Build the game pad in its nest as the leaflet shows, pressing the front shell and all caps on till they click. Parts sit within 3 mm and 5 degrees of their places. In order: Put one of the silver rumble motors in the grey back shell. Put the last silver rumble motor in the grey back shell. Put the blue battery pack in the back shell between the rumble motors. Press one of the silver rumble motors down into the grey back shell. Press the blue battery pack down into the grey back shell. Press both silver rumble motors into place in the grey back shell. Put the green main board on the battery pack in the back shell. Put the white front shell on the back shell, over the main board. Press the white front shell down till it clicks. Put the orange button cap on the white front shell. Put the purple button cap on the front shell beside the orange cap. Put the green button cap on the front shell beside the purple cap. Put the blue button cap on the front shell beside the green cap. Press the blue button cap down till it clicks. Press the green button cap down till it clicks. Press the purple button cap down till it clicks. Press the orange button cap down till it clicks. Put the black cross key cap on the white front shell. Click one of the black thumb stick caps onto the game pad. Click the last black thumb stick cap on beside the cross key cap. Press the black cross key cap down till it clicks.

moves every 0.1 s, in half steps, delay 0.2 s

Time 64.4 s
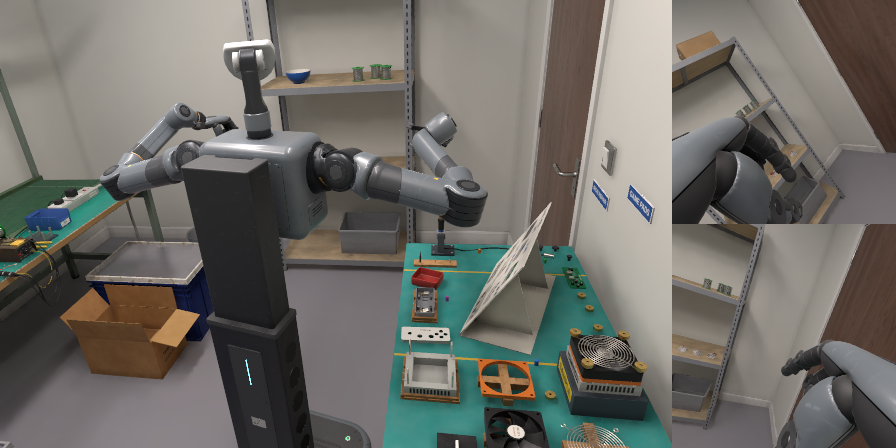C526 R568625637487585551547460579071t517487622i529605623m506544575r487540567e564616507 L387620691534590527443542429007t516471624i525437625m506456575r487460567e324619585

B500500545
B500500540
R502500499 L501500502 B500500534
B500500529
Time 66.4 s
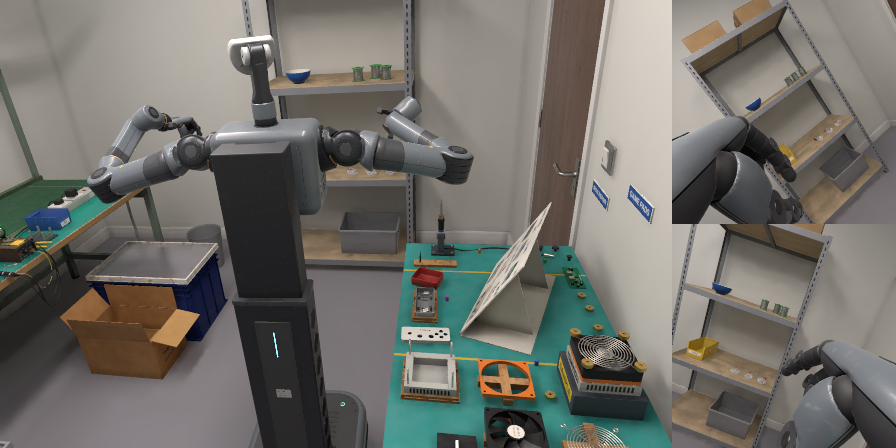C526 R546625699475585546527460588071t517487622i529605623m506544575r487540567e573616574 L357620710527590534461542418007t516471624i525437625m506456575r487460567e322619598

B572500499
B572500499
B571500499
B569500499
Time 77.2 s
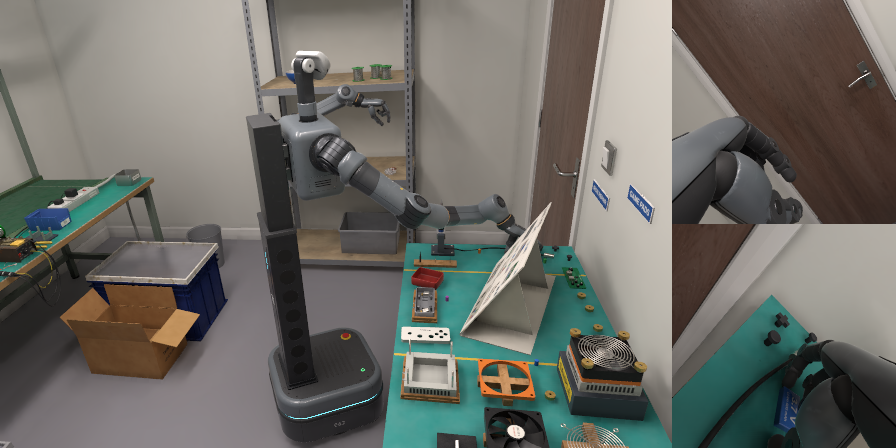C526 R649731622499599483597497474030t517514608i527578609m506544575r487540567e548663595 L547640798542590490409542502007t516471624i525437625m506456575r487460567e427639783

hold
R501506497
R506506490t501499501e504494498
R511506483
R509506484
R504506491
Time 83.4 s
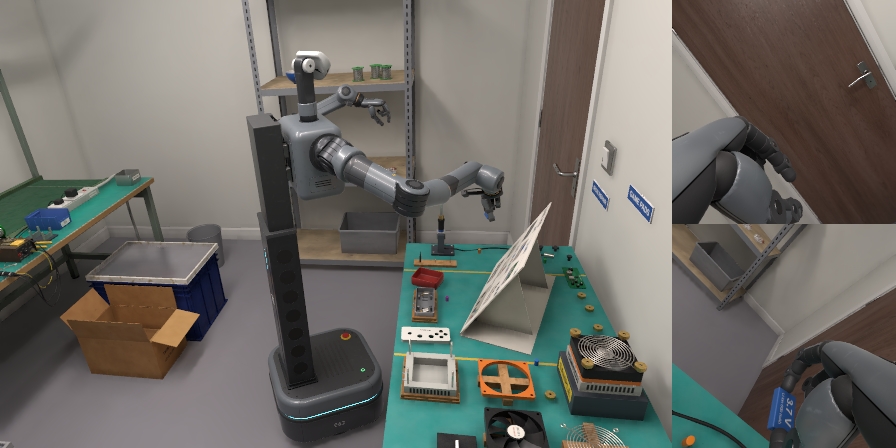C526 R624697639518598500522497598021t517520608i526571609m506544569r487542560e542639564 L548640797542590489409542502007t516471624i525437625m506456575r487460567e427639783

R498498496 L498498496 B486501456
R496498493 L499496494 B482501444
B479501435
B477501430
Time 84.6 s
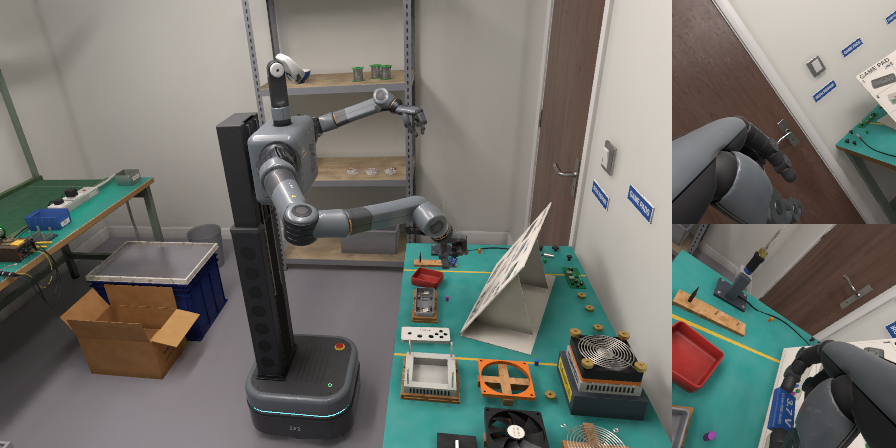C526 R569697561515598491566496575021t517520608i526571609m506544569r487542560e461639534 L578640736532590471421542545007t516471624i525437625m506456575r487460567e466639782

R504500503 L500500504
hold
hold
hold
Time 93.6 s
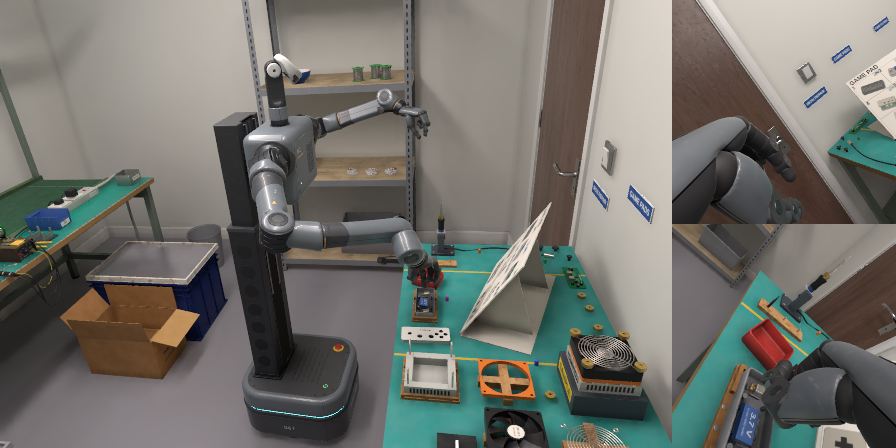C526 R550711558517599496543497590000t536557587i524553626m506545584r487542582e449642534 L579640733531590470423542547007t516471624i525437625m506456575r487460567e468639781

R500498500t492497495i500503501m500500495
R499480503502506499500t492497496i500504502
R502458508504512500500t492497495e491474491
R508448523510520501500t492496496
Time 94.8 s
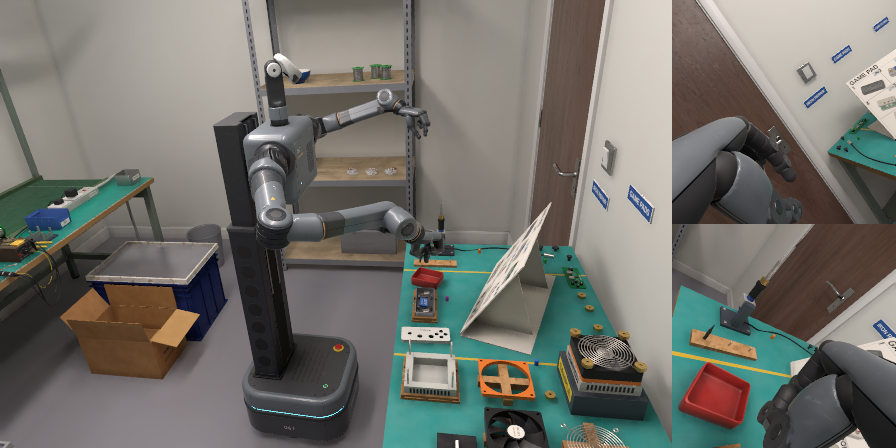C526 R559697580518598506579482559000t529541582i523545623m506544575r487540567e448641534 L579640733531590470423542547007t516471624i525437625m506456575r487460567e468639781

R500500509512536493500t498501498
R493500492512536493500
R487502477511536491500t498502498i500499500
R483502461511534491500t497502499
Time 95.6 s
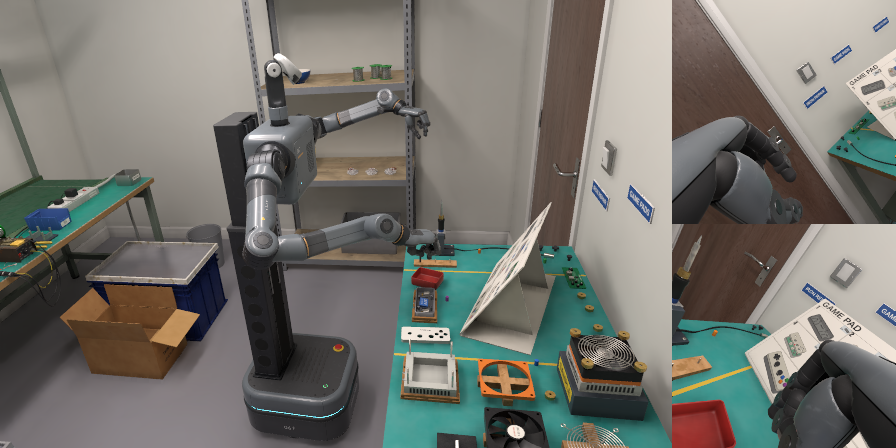C526 R556697574532594510594467511000t524543581i524547624m506544575r487540567e430661542 L579640733531590470423542547007t516471624i525437625m506456575r487460567e468639781

R473534439508534489500
R480552452506530490500
R488564466502524492500
R492556482502516495500
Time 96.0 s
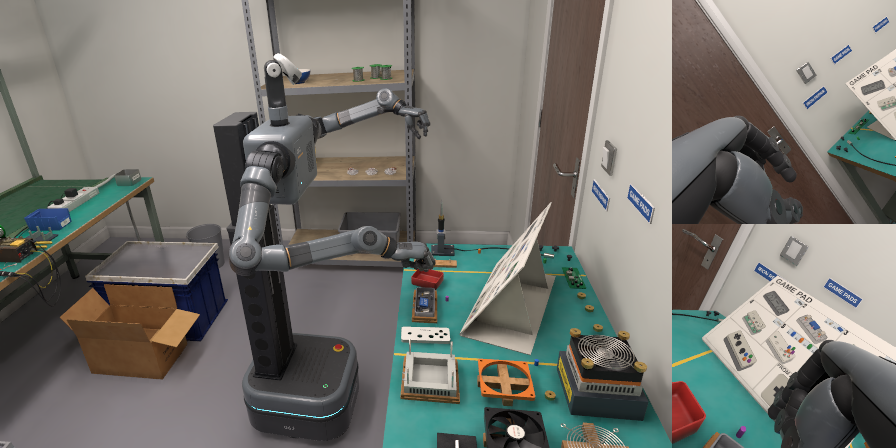C526 R550704559543590506589459482000t523544581i524548624m506544575r487540567e419672554 L579640733531590470423542547007t516471624i525437625m506456575r487460567e468639781

R497540495501508497500
R499520498
R500508500
hold
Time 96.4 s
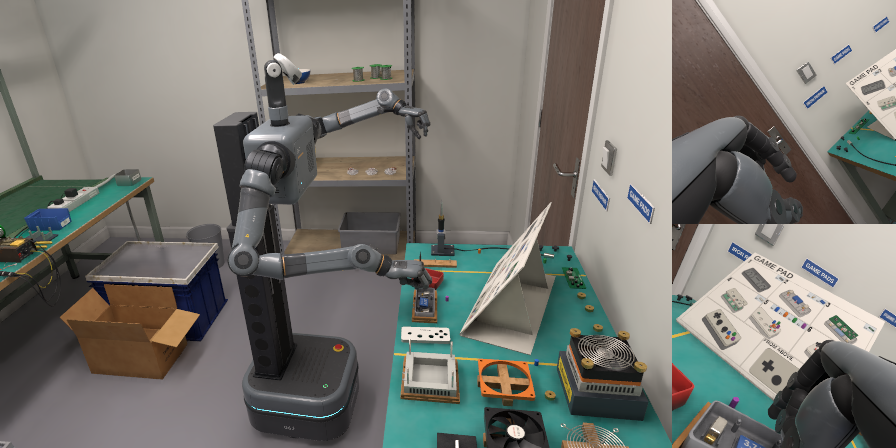C526 R548713557545589503587457475000t523544581i524548624m506544575r487540567e417679564 L579640733531590470423542547007t516471624i525437625m506456575r487460567e468639781

hold
R497506486496500497500
R494514469494502497500
R492522456491502496500
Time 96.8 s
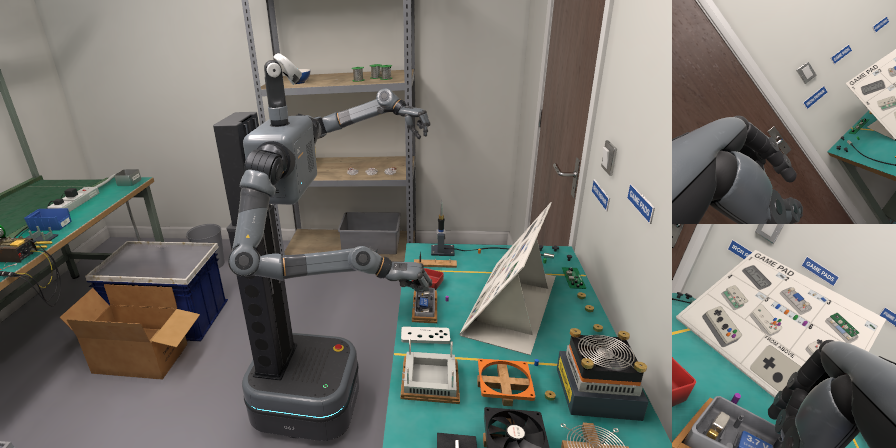C526 R549714557546589503587456476000t523544581i524548624m506544575r487540567e417679564 L579640733531590470423542547007t516471624i525437625m506456575r487460567e468639781

R491524455488500495500
R493522463490500494500
R495514475493502495500
R498506488
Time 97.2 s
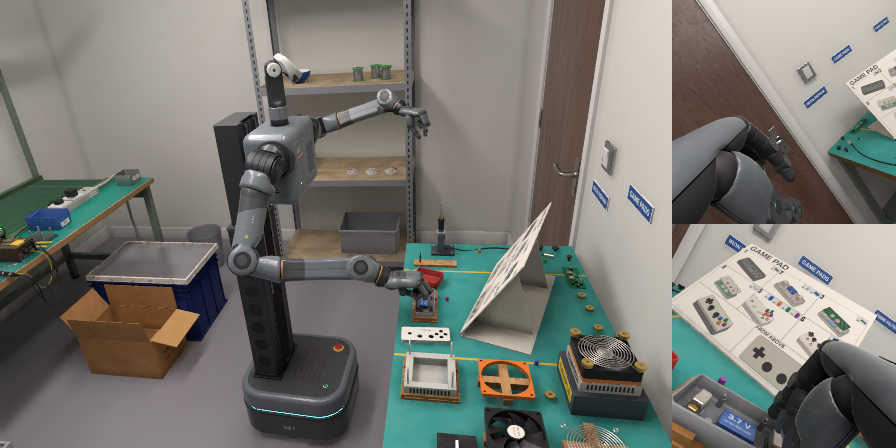C526 R547718548548587496585452478000t523544581i524548624m506544575r487540567e416680565 L579640733531590470423542547007t516471624i525437625m506456575r487460567e468639781

hold
hold
hold
R496504497
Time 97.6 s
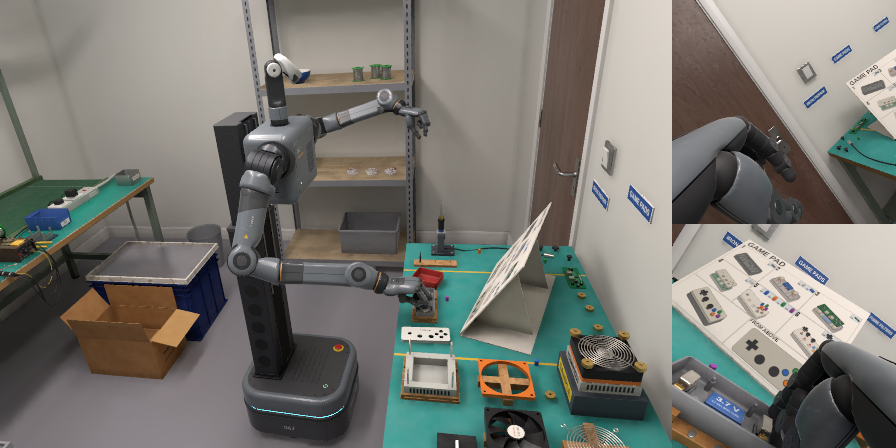C526 R546719545550586494584450479000t523544581i524548624m506544575r487540567e416681567 L579640733531590470423542547007t516471624i525437625m506456575r487460567e468639781

R493508495
R495512496
R499516498
R500522500
R500524500
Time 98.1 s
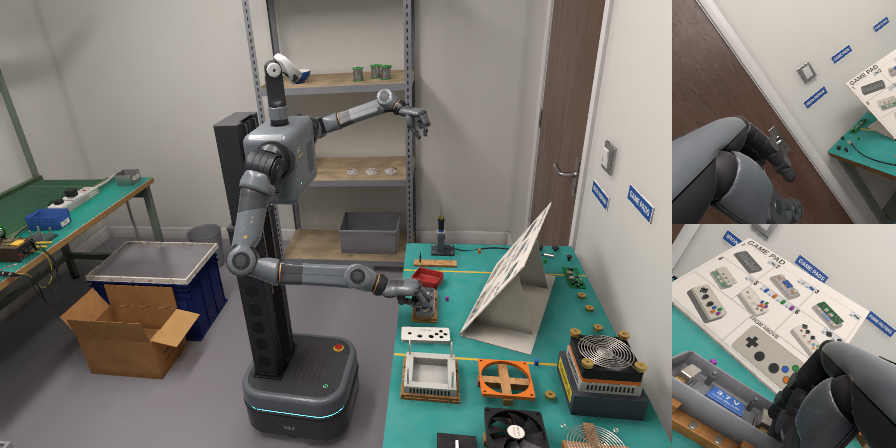C526 R545721544550586494584450479000t523544581i524548624m506544575r487540567e415681567 L579640733531590470423542547007t516471624i525437625m506456575r487460567e468639781

R500522500i500499500
L502500499
hold
Ri500497499
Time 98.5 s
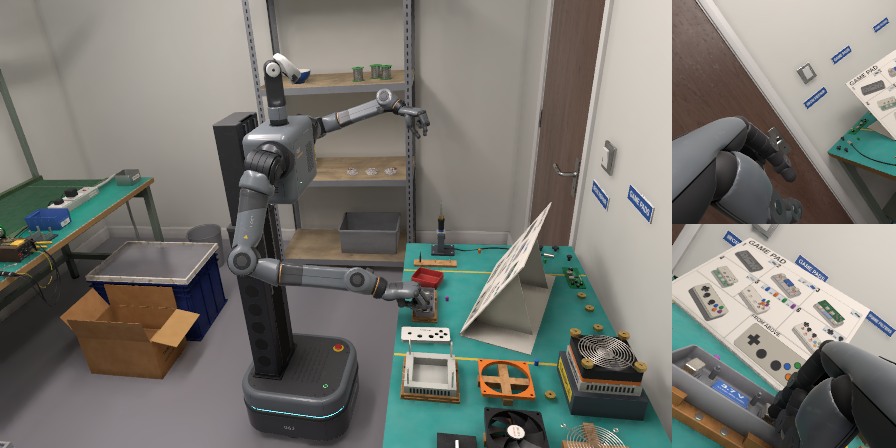C526 R545723545551586493583449479000t523544581i524549624m506544575r487540567e416682569 L578640733531590470423542547007t516471624i525437625m506456575r487460567e468639781

hold
R500516500
R500500500i500497499
R504486500
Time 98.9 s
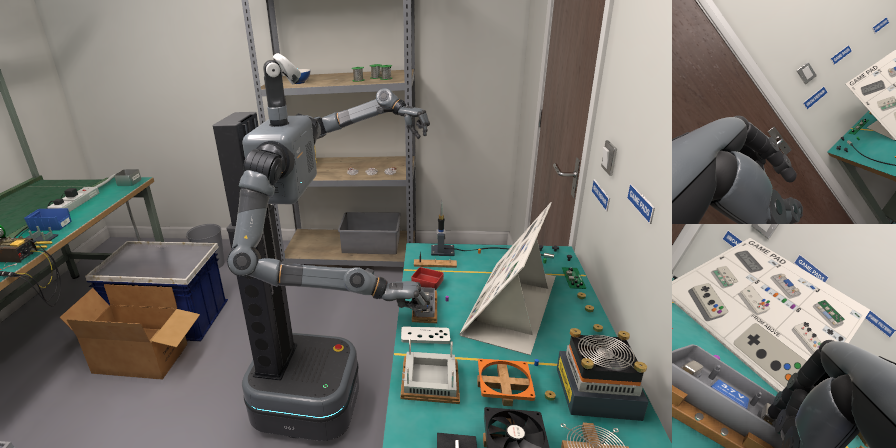C526 R545723545551586493583449479000t523544581i524549624m506544575r487540567e416682569 L578640733531590470423542547007t516471624i525437625m506456575r487460567e468639781

R514484504
R516488507i500499500
R510502506
R503512501 L500500500
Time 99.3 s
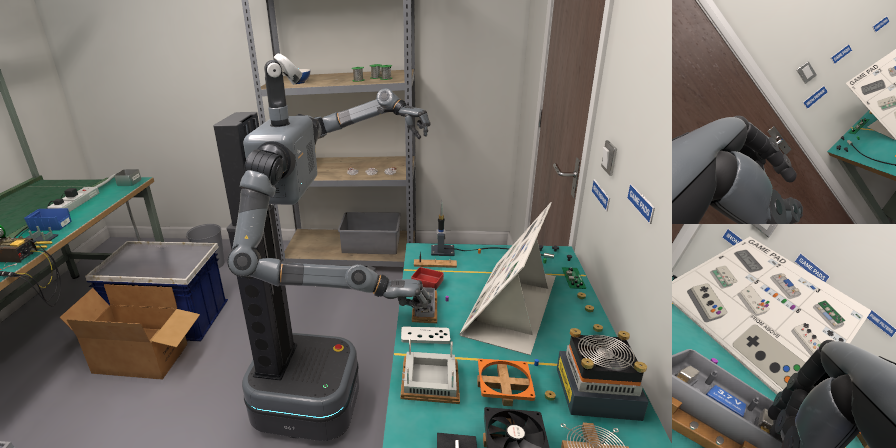C526 R547721545550586494584450479000t523544581i523547624m506544575r487540567e417682567 L579640733531590470423542547007t516471624i525437625m506456575r487460567e468639781

R502522499
R499526498
R497524499i500501500
hold
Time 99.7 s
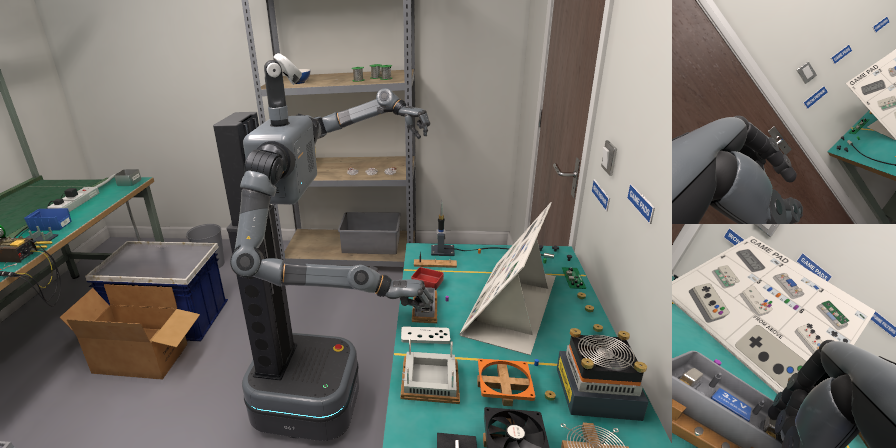C526 R548722546551586494583449479000t523543581i523547624m506544575r487540567e418683569 L578640733531590470423542547007t516471624i525437625m506456575r487460567e468639781

hold
R504520498i500498500
R502518499
R502504499i500499500
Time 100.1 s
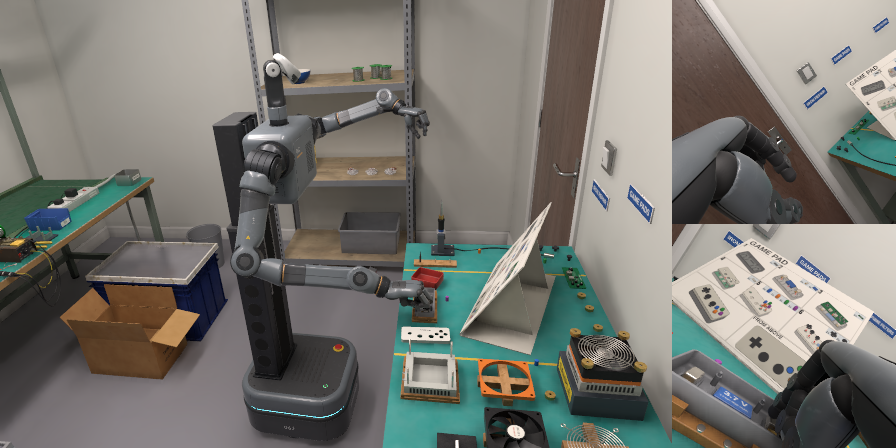C526 R548722546551586493583449479000t523543581i524548624m506544575r487540567e418683569 L578640733531590470423542547007t516471624i525437625m506456575r487460567e468639781

R501490497i500498499
R501486493
R499490489
R496502493i500501500
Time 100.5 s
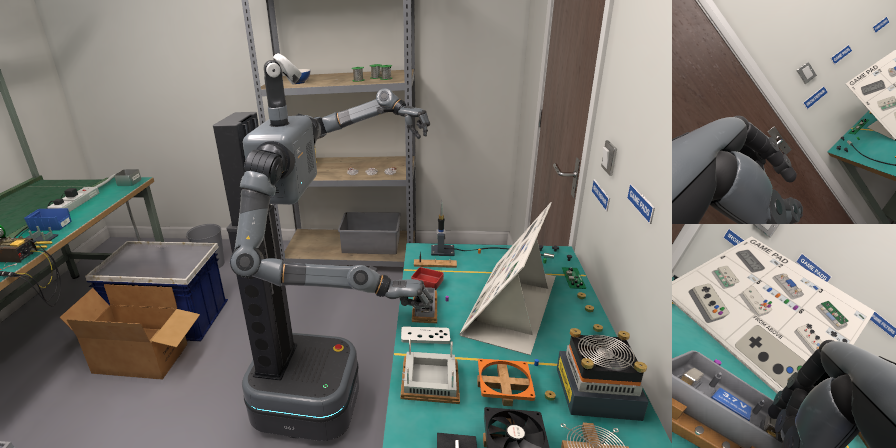C526 R548721545550587494584450479000t523543581i523547624m506544575r487540567e417682567 L579640733531590470423542547007t516471624i525437625m506456575r487460567e468639781

R498512496
R499524498
R502528499
Ri500502501
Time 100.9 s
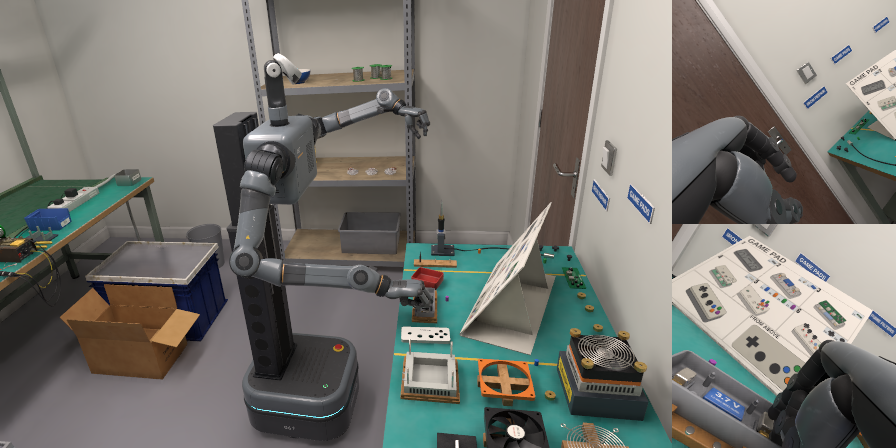C526 R548722544550586494584450479000t523543581i523547624m506544575r487540567e418682568 L578640733531590470423542547007t516471624i525437625m506456575r487460567e468639781

R499524498i500501500
R504524498
R504524498500500504500 L505502497
Ri500501500
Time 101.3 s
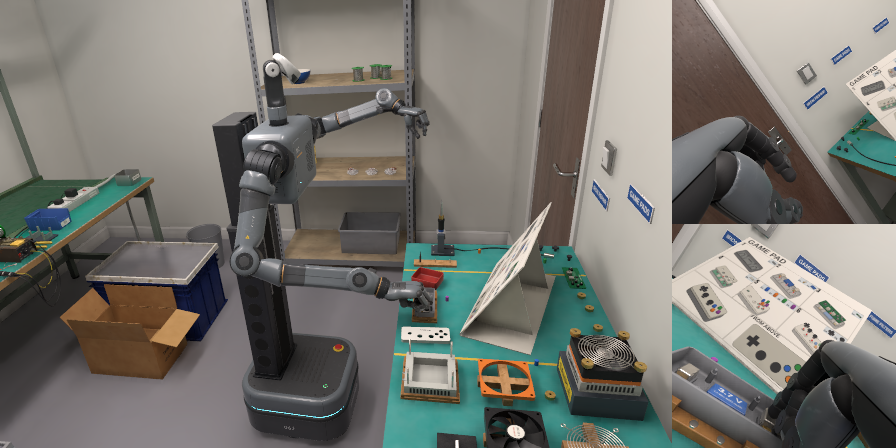C526 R547723544551586494583449479000t523543581i524548624m506544575r487540567e418682568 L578640734531590470423542547007t516471624i525437625m506456575r487460567e468639781

R502524499
R502520499
R502504499
R500488500
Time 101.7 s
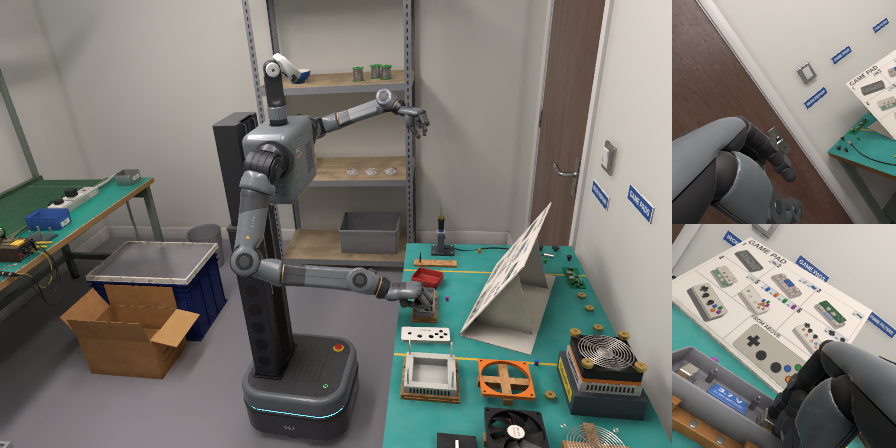C526 R547723544551586494583449479000t523543581i524548624m506544575r487540567e418682568 L578640734531590470423542547007t516471624i525437625m506456575r487460567e468639781

R495484507
R487490514e485494497
R487502509e489498501 L497498499
R495512503
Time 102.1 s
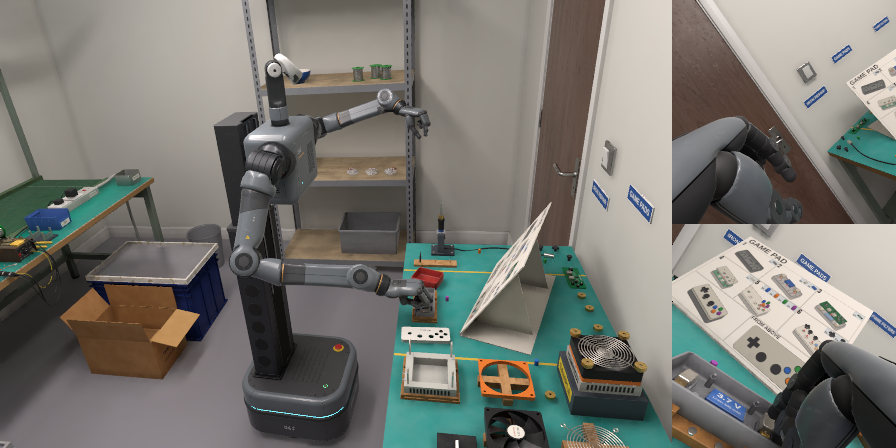C526 R547721546550587494584450479000t523543581i524547624m506544575r487540567e416681567 L579640733531590470423542547007t516471624i525437625m506456575r487460567e468639781

R500524500
R502528499
R500522500
hold
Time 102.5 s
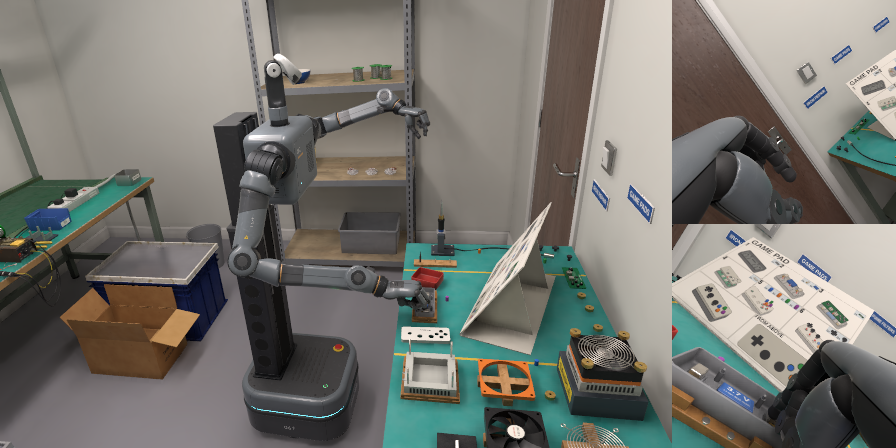C526 R546723546551586494584449479000t523543581i523547624m506544575r487540567e416682569 L578640733531590470423542547007t516471624i525437625m506456575r487460567e468639781

hold
R504518498 L505502497
R502506499
R504494498
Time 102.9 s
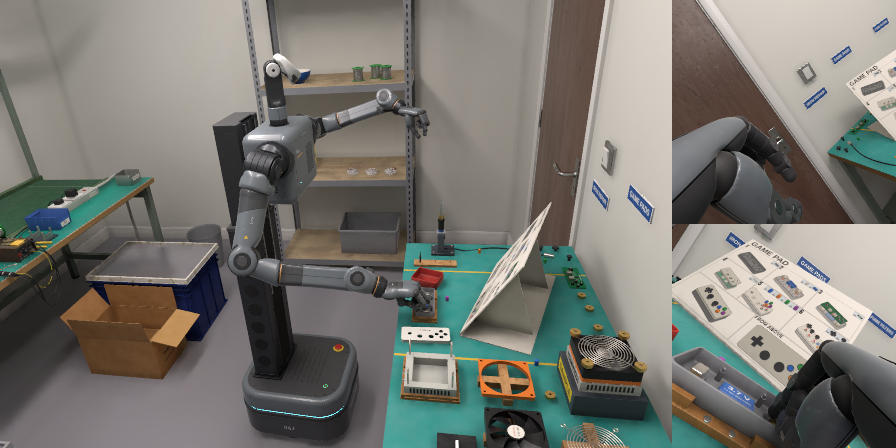C526 R546723546551586493583449479000t523543581i524548624m506544575r487540567e416682569 L578640733531590470423542547007t516471624i525437625m506456575r487460567e468639781

R512486493
R519486489i500501500
R515498494
R505510497 L500500500
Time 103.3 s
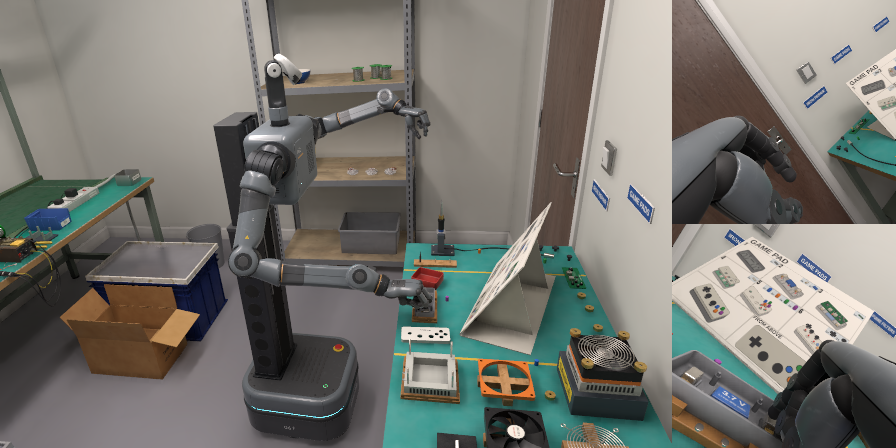C526 R548721545550587494584450479000t523543581i524547624m506544575r487540567e417681566 L579640733531590470423542547007t516471624i525437625m506456575r487460567e468639781

R497512499
R493506499
R491506500
R491508500
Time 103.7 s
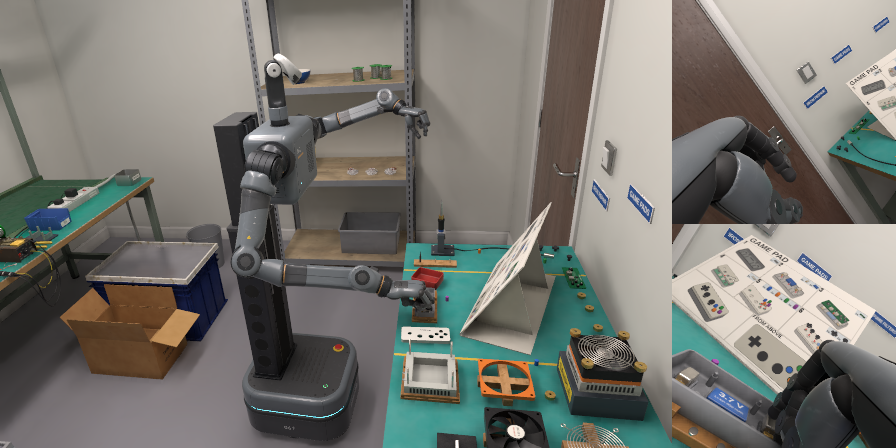C526 R548722545550586494584450479000t523543581i524548624m506544575r487540567e418682567 L579640733531590470423542547007t516471624i525437625m506456575r487460567e468639781

hold
R496506500
hold
hold
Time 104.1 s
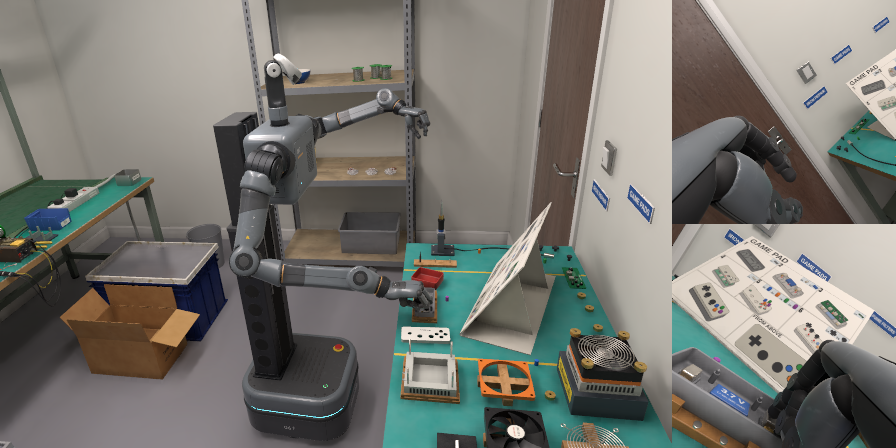C526 R547722545550586494584450479000t523543581i524548624m506544575r487540567e417682567 L579640733531590470423542547007t516471624i525437625m506456575r487460567e468639781

R497496499
R500488500
R504486503i500499500
R507492505i500501500
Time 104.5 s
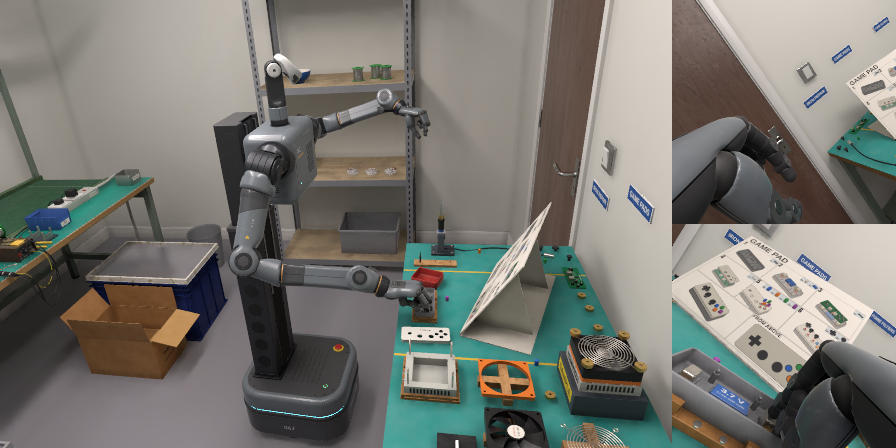C526 R547722545550587494584450479000t523543581i524547624m506544575r487540567e417681566 L579640733531590470423542547007t516471624i525437625m506456575r487460567e468639781

R506502503i500501500 L498500501
R503512501i500499500
R500524500
R500530500i500499500
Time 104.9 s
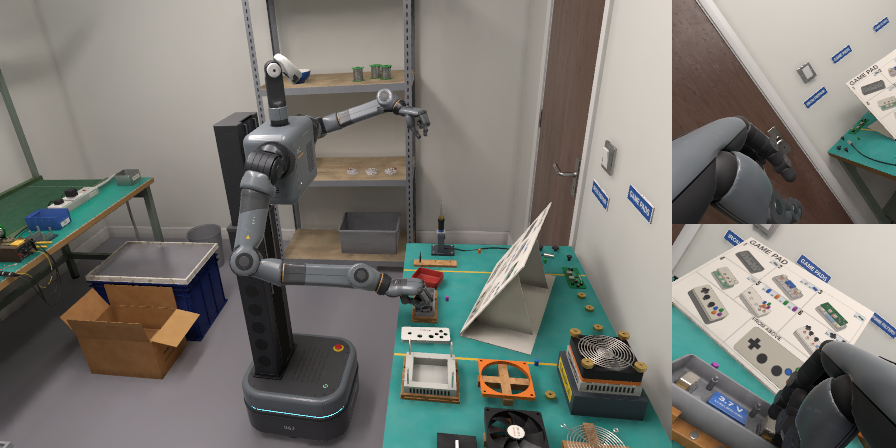C526 R548722545550587494584450479000t523544581i524548624m506544575r487540567e418682567 L579640733531590470423542547007t516471624i525437625m506456575r487460567e468639781

R498528501i500499500
Ri500499500
R504526500
hold
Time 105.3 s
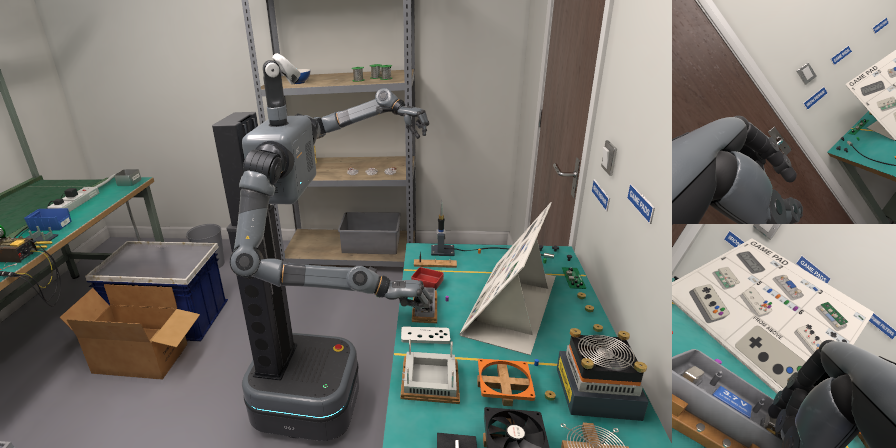C526 R547722546551586493583449479000t523544581i524549624m506544575r487540567e418683568 L578640734531590470423542547007t516471624i525437625m506456575r487460567e468639781

R502522499
R502506499
R502490499
R494486497i500498499
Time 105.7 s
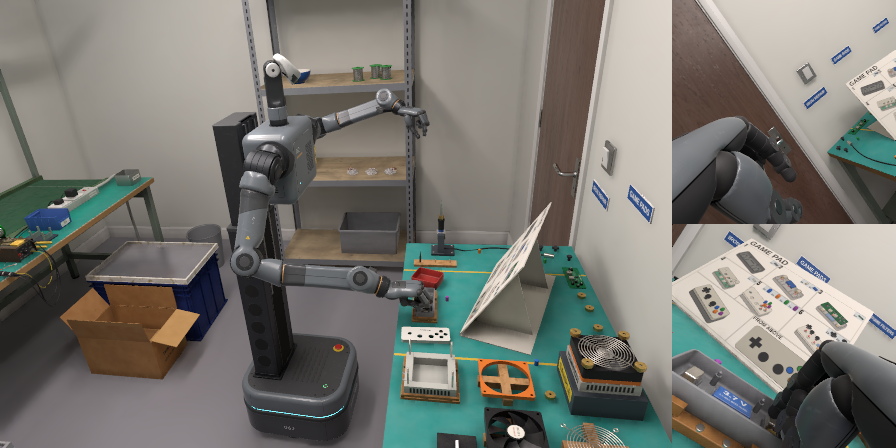C526 R548722546551586493584449479000t523544581i524548624m506544575r487540567e418682568 L578640733531590470423542547007t516471624i525437625m506456575r487460567e468639781

R483488494
R483500494i500499500 L498498501
R493512495i500501501
R499526498i500501500
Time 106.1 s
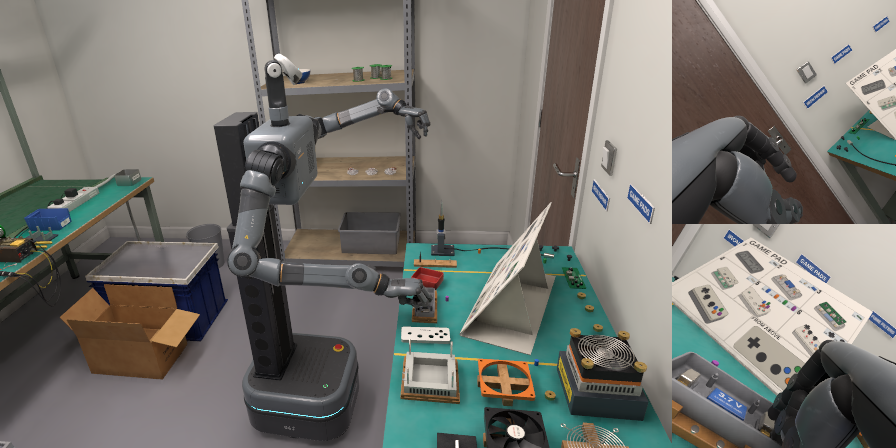C526 R545721545550587494584450479000t523543581i523547624m506544575r487540567e415681566 L578640733531590470423542547007t516471624i525437625m506456575r487460567e468639781

R502530499
R500524500
hold
L504502495
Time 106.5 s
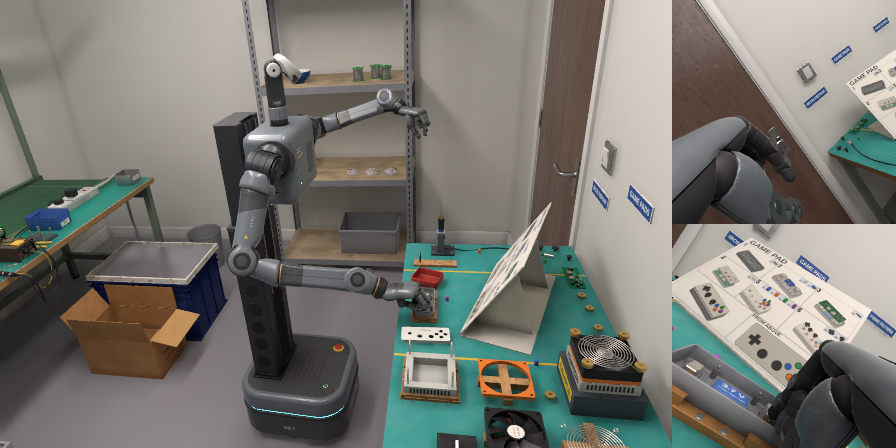C526 R545723545551586493583449480000t523543581i524548624m506544575r487540567e416682568 L578640734531590470423542547007t516471624i525437625m506456575r487460567e468639781

R502522499
R502520499 L504502498
R502504499
R502486499 L504500498
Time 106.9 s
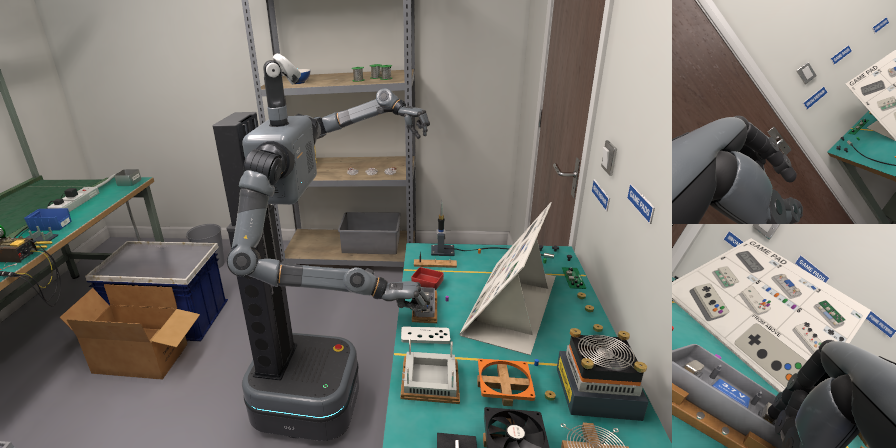C526 R545723545551586493583449479000t523543581i524548624m506544575r487540567e416682568 L578640733531590470423542547007t516471624i525437625m506456575r487460567e468639781

R510482497
R516488496
R510500497 L500500500
R504512498
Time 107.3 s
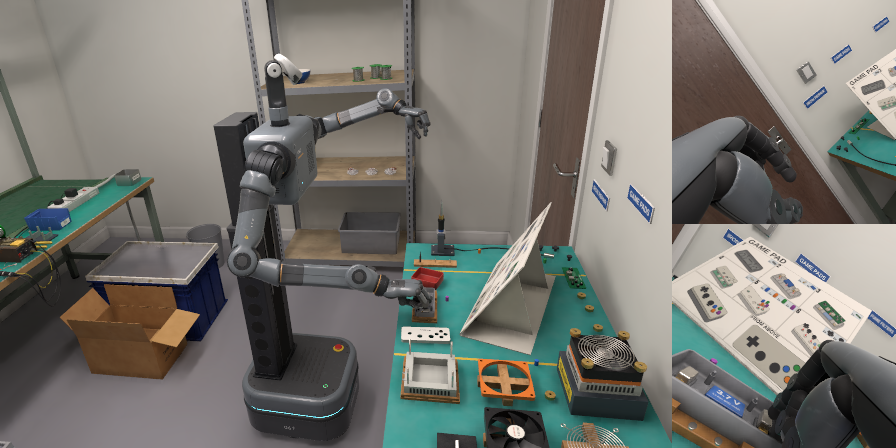C526 R547721544550587494584450479000t523543581i523547624m506544575r487540567e417681566 L579640733531590470423542547007t516471624i525437625m506456575r487460567e468639781

R500526500
R500530500
R498528501
R500528500
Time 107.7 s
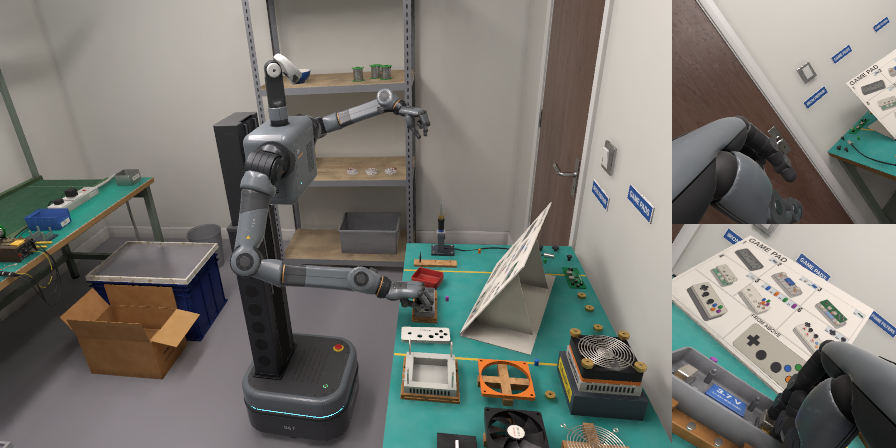C526 R548722544551586494584449479000t523543581i523547624m506544575r487540567e418682567 L578640733531590470423542547007t516471624i525437625m506456575r487460567e468639781

L505502497
hold
R502524499
R502506499
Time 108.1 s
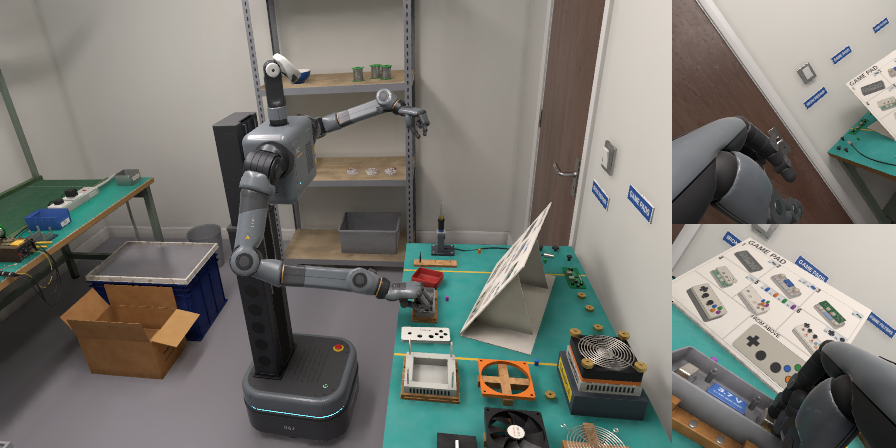C526 R547723544552585494583448479000t523543581i524548624m506544575r487540567e418682568 L578640733531590470423542547007t516471624i525437625m506456575r487460567e468639781

R501490502
R495484507
R486488512
R486500508 L497498499
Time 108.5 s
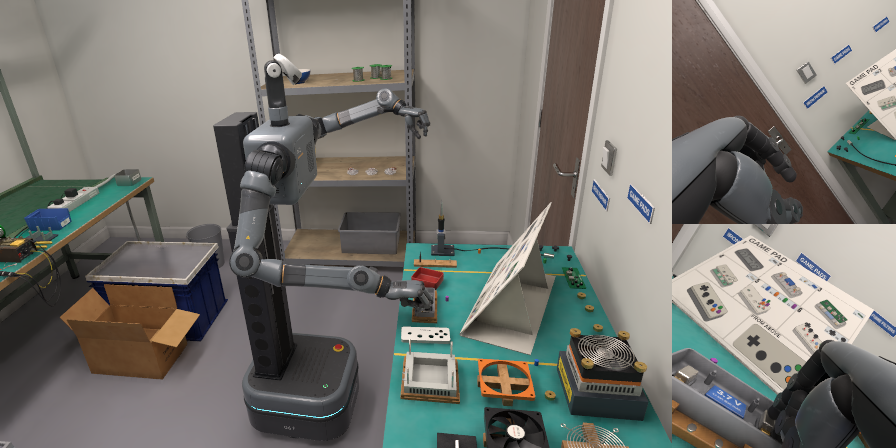C526 R548721545550587494584450479000t523543581i523547624m506544575r487540567e417681566 L579640733531590470423542547007t516471624i525437625m506456575r487460567e468639781

R495512503
R500526500
R502532499 L502502499
R500526500
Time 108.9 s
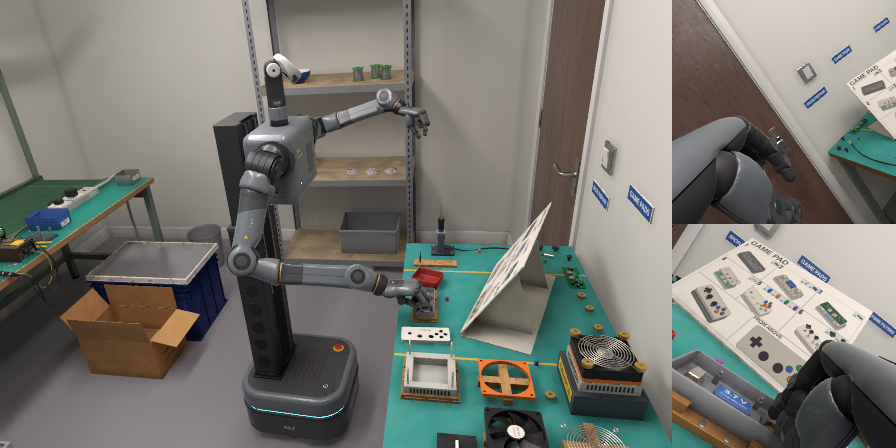C526 R546723546550586494584450479000t523543581i523547624m506544575r487540567e416682568 L579640733531590470423542547007t516471624i525437625m506456575r487460567e468639781

hold
hold
L505502497
R502522499
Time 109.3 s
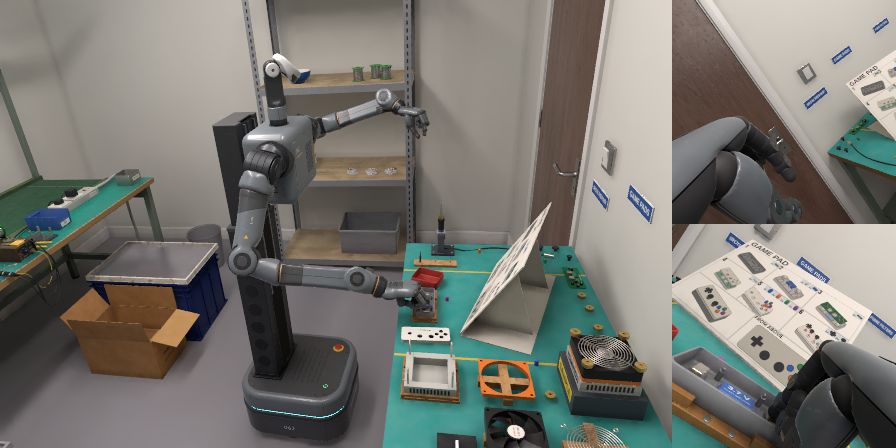C526 R546723546551586493583449479000t523543581i524548624m506544575r487540567e416683569 L578640733531590470423542547007t516471624i525437625m506456575r487460567e468639781

R502510499
R504496498
R512488493
R518484492
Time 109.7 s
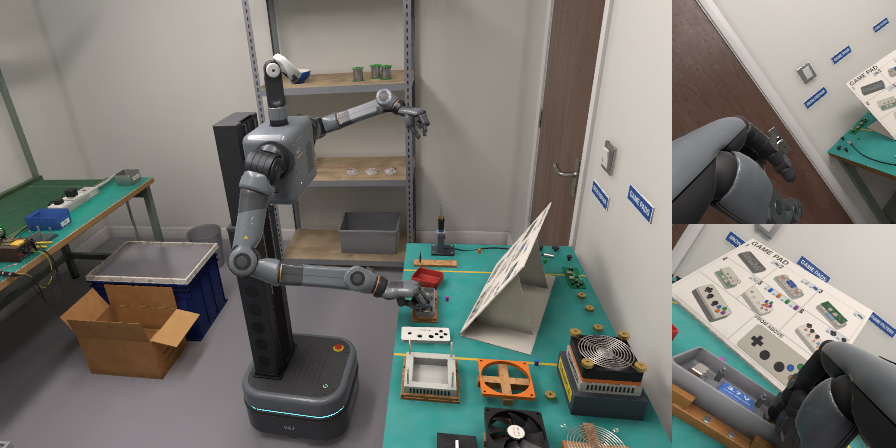C526 R546723546550586494584450479000t523543581i523547624m506544575r487540567e416682568 L578640733531590470423542547007t516471624i525437625m506456575r487460567e468639781

R515494494
R504510495 L500500500
R496514497 L501500497
R494508501
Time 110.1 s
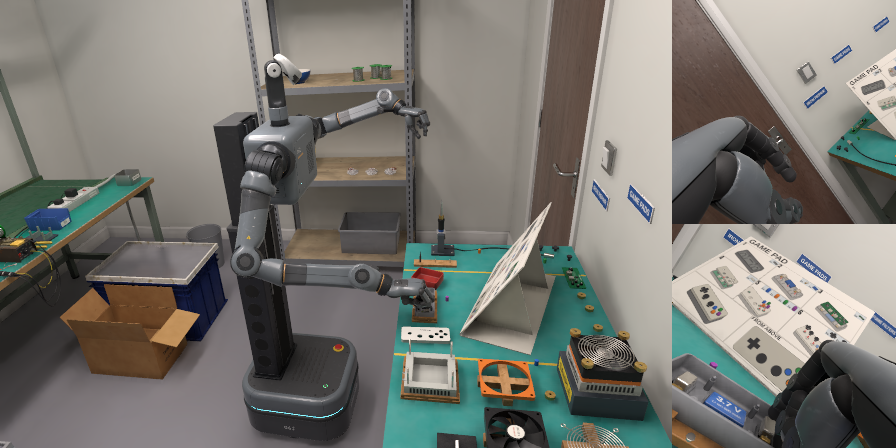C526 R548722545550587494584450479000t523543581i523547624m506544575r487540567e418682567 L579640733531590470423542547007t516471624i525437625m506456575r487460567e468639781

R492508502
R491508500 L500500500
hold
hold
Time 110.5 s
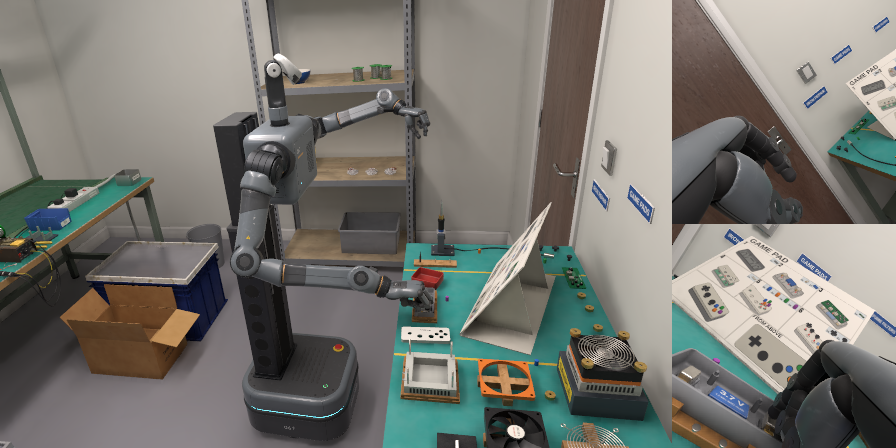C526 R547723545550586494584450479000t523543581i524549624m506544575r487540567e417682567 L579640733531590470423542547007t516471624i525437625m506456575r487460567e468639781

hold
R496496500i500498499
R496488500
R503486501
R508492502
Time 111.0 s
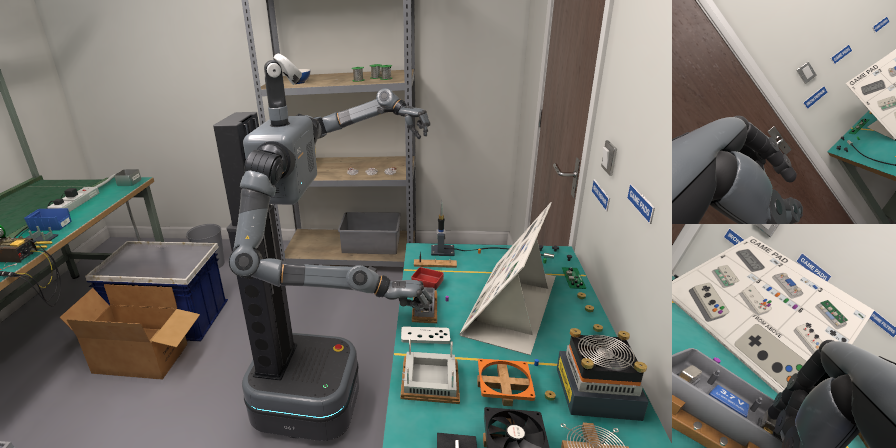C526 R547721545550587494584450479000t523543581i523547624m506544575r487540567e416681567 L579640733531590470423542547007t516471624i525437625m506456575r487460567e468639781

R507502505
R504514503
R501524502 L498500501
R500530500
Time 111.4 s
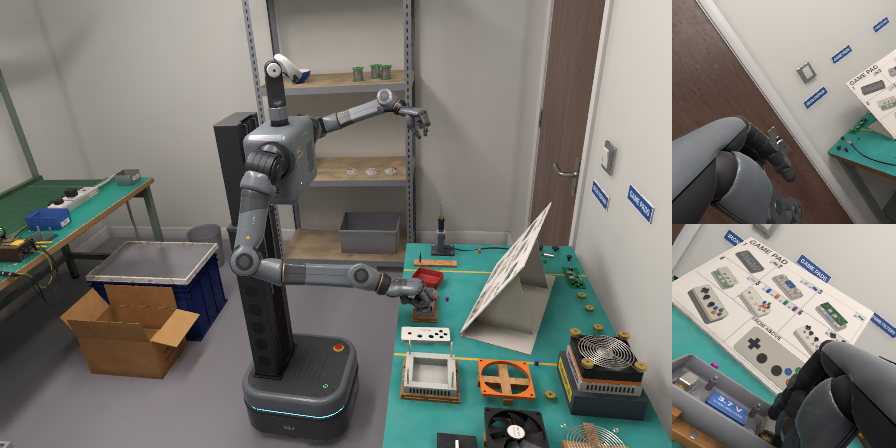C526 R548722545550587494584450479000t523543581i523547624m506544575r487540567e418682567 L579640733531590470423542547007t516471624i525437625m506456575r487460567e468639781

R497528499 L500500500
hold
hold
hold
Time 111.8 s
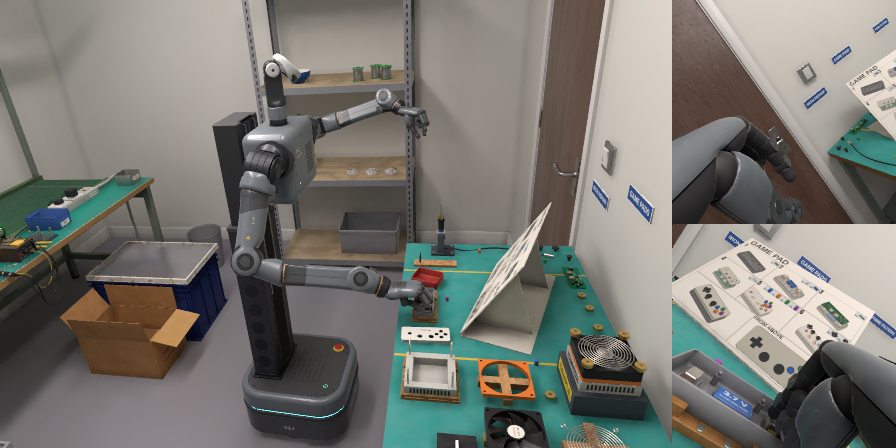C526 R548723546551586493583449480000t523543581i524548624m506544575r487540567e418683569 L578640734531590470423542547007t516471624i525437625m506456575r487460567e468639781

R499506498
R499488498
R493484495i500499500
R483488494
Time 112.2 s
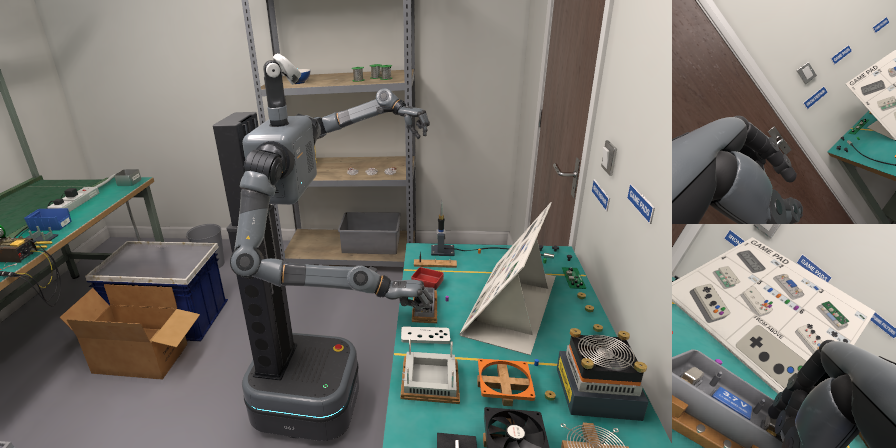C526 R548721546550587494584450479000t523543581i523547624m506544575r487540567e418682568 L579640733531590470423542547007t516471624i525437625m506456575r487460567e468639781

R483500494 L497498499
R491512496
R499526498
R502532499
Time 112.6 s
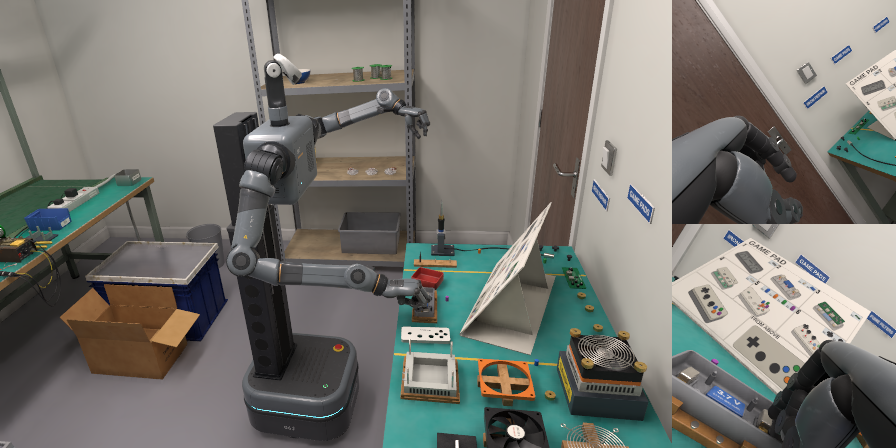C526 R545722544550587494584450479000t523544581i524548624m506544575r487540567e415681567 L578640733531590470423542547007t516471624i525437625m506456575r487460567e468639781

R500526500
R500526500
R504526500 L506502499
Ri500497499
